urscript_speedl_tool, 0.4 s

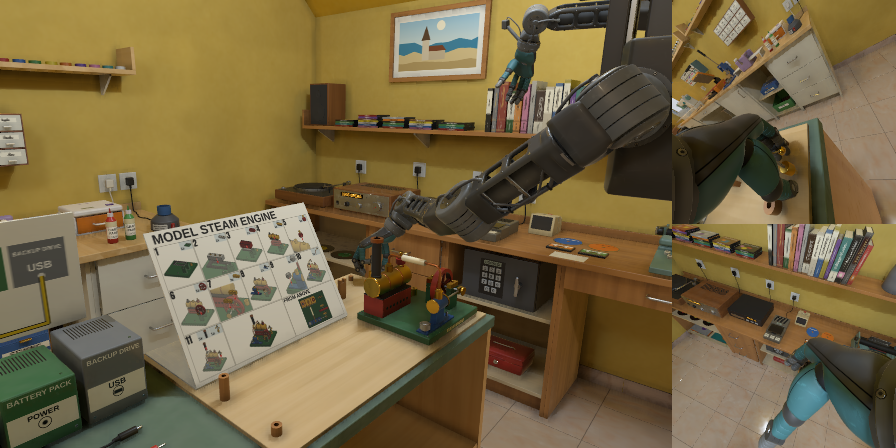R 535 -57 1550, -49 87 -2, 59 34 73, 96, tips 15 -12 123, 21 106 124, 4 106 125, -13 107 122. L 108 459 1304, -3 100 -9, 97 0 -24, 37, tips 15 -21 124, 24 -73 126, 6 -73 125, -10 -40 66. Base. Camera 503, 0 24 97, 100 -1 0

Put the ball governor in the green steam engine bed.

speedl(in_tool([0.000, 0.000, 0.000, 0.00, 0.00, 0.00]), a=5) # right
rq_move(0) # right
set_thumb([0.000, 0.000, 0.000]) # right
set_index([0.000, 0.000, 0.000]) # right
set_middle([0.000, 0.000, 0.000]) # right
set_ring([0.000, 0.000, 0.000]) # right
speedl(in_tool([0.002, 0.001, 0.006, 0.00, 0.00, 0.00]), a=5) # left
rq_move(172) # left
set_thumb([0.000, -0.017, 0.000]) # left
set_index([0.000, 0.016, 0.000]) # left
set_middle([0.000, 0.010, 0.000]) # left
set_ring([0.000, 0.000, 0.000]) # left
set_base([0.000, 0.000, 0.000])
